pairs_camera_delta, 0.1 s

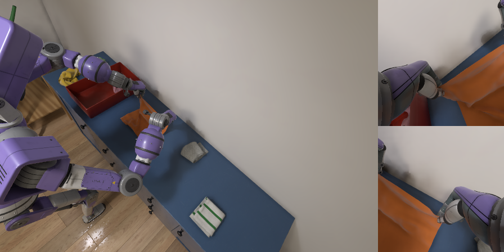R -137 -26 1067, -27 38 89, 63 -62 46, 0, tips 10 40 125, 17 50 125, 7 45 63, -10 43 56. L -294 -176 1128, -12 50 86, -76 51 -40, 0, tips 11 -43 124, 17 -51 126, 7 -45 63, -10 -44 56. Base. Camera 1000, 16 -53 -83

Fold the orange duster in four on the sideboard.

R: position x=+11 y=-6 z=+14 rotation rx=-1.4 ry=-1.1 rz=+1.0 thumb thumb_x=+7 thumb_y=+23 thumb_z=-9 index index_x=+4 index_y=-21 index_z=-10 middle middle_x=+0 middle_y=+0 middle_z=+1 ring ring_x=+0 ring_y=+0 ring_z=+0 | L: position x=+11 y=-6 z=+14 rotation rx=-1.3 ry=-1.4 rz=+0.6 thumb thumb_x=+6 thumb_y=-20 thumb_z=-8 index index_x=+4 index_y=+21 index_z=-9 middle middle_x=+0 middle_y=+1 middle_z=+1 ring ring_x=+0 ring_y=+1 ring_z=+0 | base forward=+0 left=+0 turn_left=+0.0
